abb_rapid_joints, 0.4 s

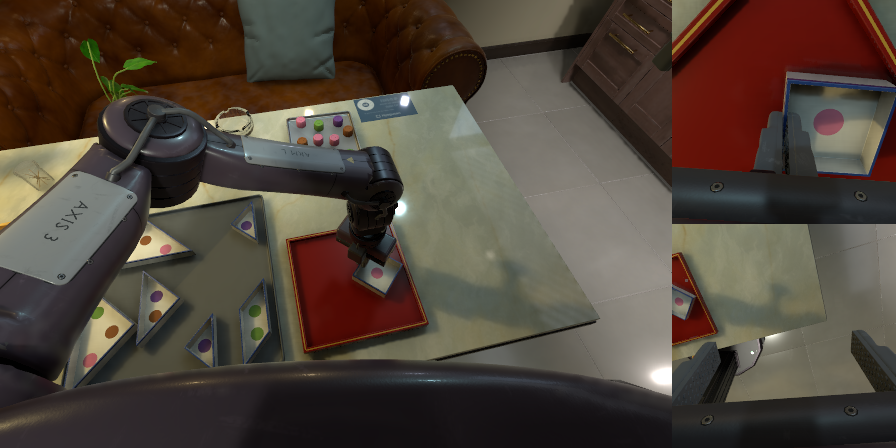R joints -15 146 10 83 -83 55 100, 457 -438 484, 1 0 -100, 0 -100 0, 110. L joints 81 -5 -115 73 -64 -2 -44, 426 -70 33, 0 0 -100, -55 -83 0, 2. Torso joints 750. Base. Camera 124 -5 695, 51 -1 -86, -2 -100 0
T_ROB_R: MoveAbsJ [-14.7,146.4,10.5,83.3,-83.4,54.6,100.3], vmax, fine, tool0;
T_ROB_R: g_MoveTo 110.0;
T_ROB_L: MoveAbsJ [80.7,-4.7,-115.3,73.1,-63.6,-2.0,-44.3], vmax, fine, tool0;
T_ROB_L: g_MoveTo 2.3;
Set_torso [749.9];
Set_base [0.0,0.0,0.0];

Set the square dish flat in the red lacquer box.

T_ROB_L: MoveAbsJ [80.7,-4.8,-115.3,73.1,-63.7,-2.0,-44.2], vmax, fine, tool0;
T_ROB_L: g_MoveTo 14.3;
Set_base [0.1,0.0,0.0];
